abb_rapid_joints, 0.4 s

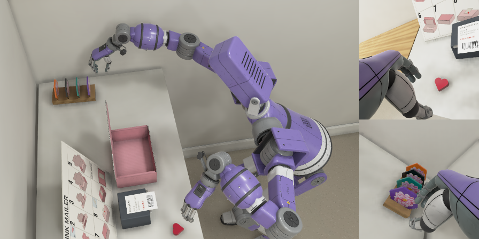R joints 139 47 -94 41 94 -61 -4, 711 -454 142, 7 -1 -100, 100 -5 7, 30, tips 15 24 125, 21 69 126, 4 69 125, -12 70 122. L joints 145 79 -85 135 73 -105 86, 428 319 133, -1 -1 -100, -80 -60 2, 62, tips 15 -9 124, 21 -85 125, 4 -85 125, -13 -86 122. Torso joints 289. Base. Camera 627 1089 1559, -12 -64 -76, -98 17 1
T_ROB_R: MoveAbsJ [139.4,47.5,-93.7,41.4,93.5,-61.0,-3.5], vmax, fine, tool0;
T_ROB_R: g_MoveTo 30.0;
T_ROB_R: Set_thumb [15.0,24.3,124.6];
T_ROB_R: Set_index [20.9,69.5,125.8];
T_ROB_R: Set_middle [4.2,69.1,125.1];
T_ROB_R: Set_ring [-12.1,69.6,121.8];
T_ROB_L: MoveAbsJ [145.5,79.2,-85.2,135.3,73.5,-104.8,86.0], vmax, fine, tool0;
T_ROB_L: g_MoveTo 61.6;
T_ROB_L: Set_thumb [14.9,-8.8,124.4];
T_ROB_L: Set_index [20.8,-85.4,125.5];
T_ROB_L: Set_middle [4.2,-85.4,125.2];
T_ROB_L: Set_ring [-12.7,-86.2,121.9];
Set_torso [288.7];
Set_base [0.0,0.0,0.0];

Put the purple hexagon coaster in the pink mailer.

T_ROB_R: MoveAbsJ [139.8,48.6,-93.9,43.4,93.1,-61.0,-2.5], vmax, fine, tool0;
T_ROB_R: g_MoveTo 29.8;
T_ROB_R: Set_thumb [15.0,24.5,124.6];
T_ROB_R: Set_index [20.8,69.1,126.0];
T_ROB_R: Set_middle [4.2,69.8,125.6];
T_ROB_R: Set_ring [-12.1,69.5,121.9];
T_ROB_L: MoveAbsJ [145.7,79.6,-85.0,135.9,73.8,-105.0,86.1], vmax, fine, tool0;
T_ROB_L: g_MoveTo 61.9;
T_ROB_L: Set_thumb [15.0,-8.5,124.4];
T_ROB_L: Set_index [20.8,-86.0,125.5];
T_ROB_L: Set_middle [4.2,-85.5,125.2];
T_ROB_L: Set_ring [-12.7,-86.0,121.8];
Set_base [66.0,5.9,0.3];
